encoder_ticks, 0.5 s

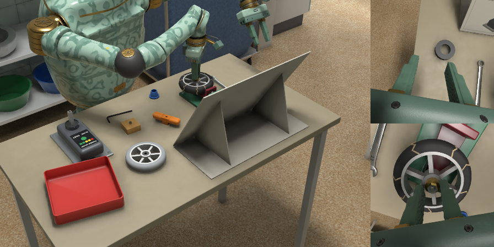R joints 97 -11 -79 81 127 -127 -70, 431 127 912, 0 0 -100, 44 -90 0, 23. L joints 88 86 -65 119 -118 74 -3, 532 384 977, 59 -18 -79, -30 -95 -1, 40. Torso joints 219. Camera 1387 -1023 1799, -53 60 -60, 76 65 -1
3152,1927,1154,2972,3489,603,1248,23,3050,3024,1309,3400,704,2885,2012,40,219

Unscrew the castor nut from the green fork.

3106,1917,1203,2973,3487,522,968,0,3050,3025,1309,3401,704,2885,2012,40,219
